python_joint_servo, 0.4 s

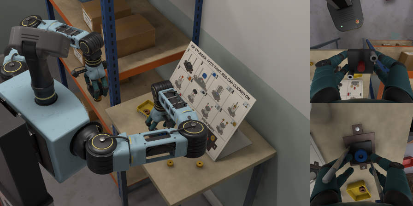R joints 86 34 -99 101 85 -77 -90, 457 -95 45, 1 3 -100, -92 38 0, 39, tips 19 -28 131, 19 28 131, -19 27 131, -19 -27 131. L joints 92 50 -77 133 101 -100 -21, 330 134 194, 0 0 -100, 25 97 0, 52, tips 19 33 131, 19 -35 131, -19 -35 131, -19 34 131. Torso joints 658. Base. Camera -340 -859 1255, 51 51 -69, 71 -70 1
right.servo_j([1.503, 0.599, -1.733, 1.765, 1.475, -1.348, -1.570])
right.gripper.move(0.039)
right.move_thumb(0.019, -0.028, 0.131)
right.move_index(0.019, 0.028, 0.131)
right.move_middle(-0.019, 0.027, 0.131)
right.move_ring(-0.019, -0.027, 0.131)
left.servo_j([1.610, 0.872, -1.348, 2.317, 1.764, -1.737, -0.363])
left.gripper.move(0.052)
left.move_thumb(0.019, 0.033, 0.131)
left.move_index(0.019, -0.035, 0.131)
left.move_middle(-0.019, -0.035, 0.131)
left.move_ring(-0.019, 0.034, 0.131)
torso.move(0.658)
base.move(0.000, 0.000, 0.000)

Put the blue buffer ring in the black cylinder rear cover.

right.servo_j([1.637, 0.622, -1.658, 1.804, 1.610, -1.474, -1.561])
right.gripper.move(0.038)
right.move_index(0.019, 0.027, 0.131)
right.move_ring(-0.019, -0.027, 0.132)
left.servo_j([1.610, 0.871, -1.347, 2.317, 1.765, -1.738, -0.362])
left.gripper.move(0.037)
left.move_thumb(0.019, 0.018, 0.128)
left.move_index(0.019, -0.010, 0.125)
left.move_middle(-0.019, -0.009, 0.125)
left.move_ring(-0.019, 0.010, 0.125)
